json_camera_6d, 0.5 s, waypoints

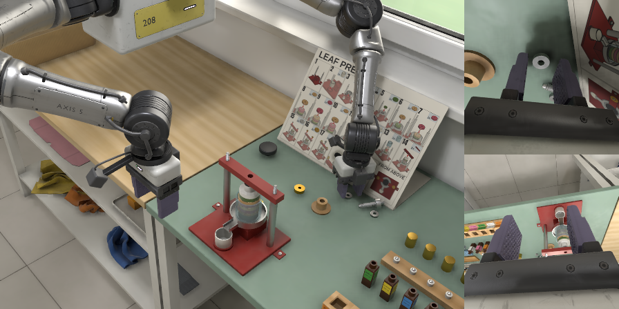R -138 79 962, -2 78 63, -68 -47 56, 60. L 316 94 1434, -2 78 63, 97 -13 19, 35. Base. Camera 994, 2 -78 -63
{"right": {"position": [-0.138, 0.079, 0.962], "rotation": [-0.730, 0.416, -0.543, -0.683, -0.469, 0.559], "gripper": 0.060}, "left": {"position": [0.316, 0.094, 1.434], "rotation": [-0.224, -0.613, 0.758, 0.974, -0.125, 0.186], "gripper": 0.035}, "base": [0.000, 0.000, 0.000]}

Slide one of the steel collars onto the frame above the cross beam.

{"right": {"position": [-0.138, 0.079, 0.962], "rotation": [-0.730, 0.416, -0.543, -0.683, -0.469, 0.559], "gripper": 0.060}, "left": {"position": [0.315, 0.105, 1.443], "rotation": [-0.224, -0.613, 0.758, 0.974, -0.125, 0.187], "gripper": 0.035}, "base": [0.000, 0.000, 0.000]}
